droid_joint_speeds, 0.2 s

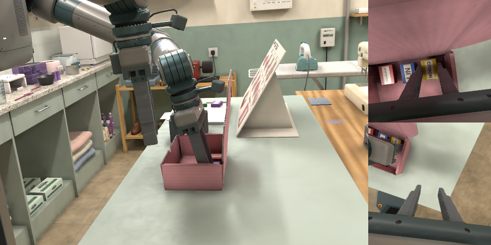R joints 103 61 -115 126 -97 73 -120, 498 -322 184, 7 0 -100, 8 -100 0, 45. L joints 65 -4 -88 77 51 -83 73, 606 -157 28, 24 -4 -97, -14 -99 0, 37. Torso joints 837. Base. Camera 590 -998 406, -4 96 -29, 100 2 -7

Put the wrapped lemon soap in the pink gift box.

[0.00, -0.01, 0.00, 0.00, 0.00, 0.00, 0.01, 0.65, -0.01, 0.01, 0.00, 0.01, -0.01, 0.00, 0.00, 0.80, 0.000, 0.000, 0.000, 0.00]
